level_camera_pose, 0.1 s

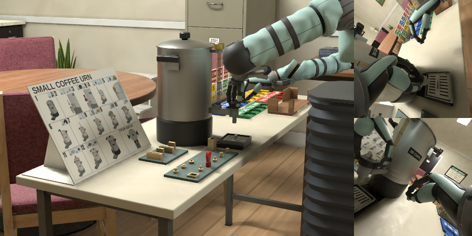R 244 416 1965, -52 84 -14, -84 -47 25, 0, tips 11 37 105, 21 40 102, 2 41 103. L 198 403 1835, -1 100 -1, 31 -1 -95, 29, tips 11 -20 104, 20 -62 105, 5 -62 105. Base. Camera 548, 0 24 97, 100 0 0
R561604741448584486416453525000t500500500i500500500m500500500 L550601709499600499531499405029t500500500i500500500m500500500 B500500500

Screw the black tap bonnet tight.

Rt500499500i500500499 L549601708499600499486499401014t502485496i499510498m500508498
